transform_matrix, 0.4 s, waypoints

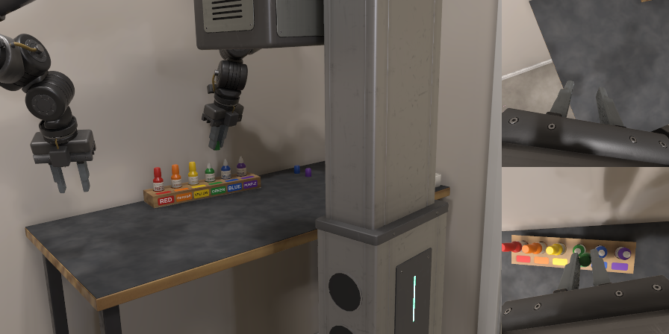R 582 -212 144, 37 2 -93, 5 -100 0, 18. L 450 274 148, 29 -24 -93, -63 -78 0, 38. Base. Camera -593 719 425, 72 -65 -23, -68 -74 -4
right matrix: 0.926 0.052 0.374 0.582 0.049 -0.999 0.018 -0.212 0.374 0.002 -0.927 0.144; gripper: 0.018
left matrix: 0.721 -0.631 0.288 0.450 -0.585 -0.776 -0.235 0.274 0.372 0.001 -0.928 0.148; gripper: 0.038
base: 0.000 0.000 0.000

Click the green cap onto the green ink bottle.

right matrix: 0.926 0.057 0.373 0.593 0.053 -0.998 0.020 -0.192 0.374 0.002 -0.928 0.124; gripper: 0.000
left matrix: 0.721 -0.631 0.287 0.450 -0.585 -0.776 -0.235 0.274 0.371 0.002 -0.928 0.148
